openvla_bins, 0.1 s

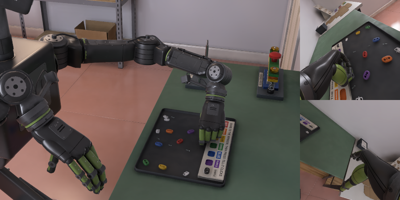R -154 154 861, 0 86 51, 94 17 -28, 96, tips 15 -12 123, 21 106 124, 4 106 125, -13 107 122, -28 104 102. L 166 135 1302, -8 86 51, 19 -49 85, 0, tips 18 -40 106, 19 -53 108, 7 -44 63, -10 -42 57, -22 -41 52. Base. Camera 789, 0 -86 -52

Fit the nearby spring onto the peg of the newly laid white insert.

128 128 128 128 128 128 255 128 128 128 128 128 128 128 128 128 128 128 128 128 128 128 127 128 128 128 128 128 0 128 128 128 128 128 128 128 128 128 128 128 128 128 128 128 128 128 128
